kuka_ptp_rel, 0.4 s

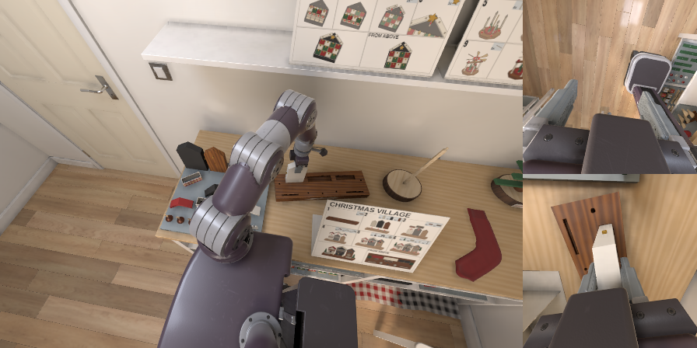R joints 113 62 15 76 1 27 -127, -121 -611 155, 1 -1 -100, 22 -98 1, 32. L joints 48 19 21 107 0 33 -48, 299 453 341, 0 0 -100, 0 -100 0, 94. Torso joints 882. Base. Head -80 59. Camera -49 -68 962, 9 -51 -86, -98 -17 0

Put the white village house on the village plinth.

R: PTP_REL {A1 -0.07, A2 1.36, A3 0.08, A4 -0.97, A5 0.00, A6 -0.47, A7 0.06}
R: GRIP(26.2)
